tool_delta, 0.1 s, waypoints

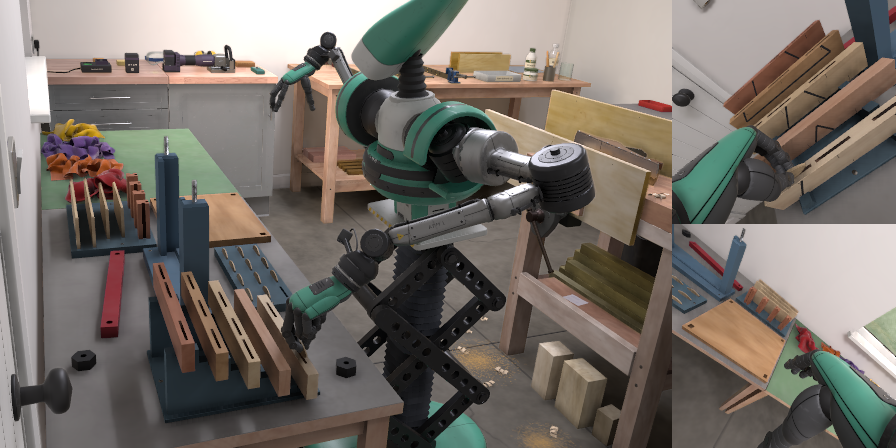R -100 435 2076, 0 100 0, -93 0 -36, 96, tips 15 -12 123, 21 106 124, 4 106 125, -13 107 122, -28 104 102. L -18 643 1066, -8 100 -2, 94 9 34, 0, tips 15 -42 124, 22 -55 125, 7 -54 125, -10 -43 56, -22 -42 51. Base. Camera 737, 2 36 93, 100 -6 0

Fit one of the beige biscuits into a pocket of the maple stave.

R500501501 L499500510500500501500t505464479i498518491m498518489r500500500l501501501 B500500500
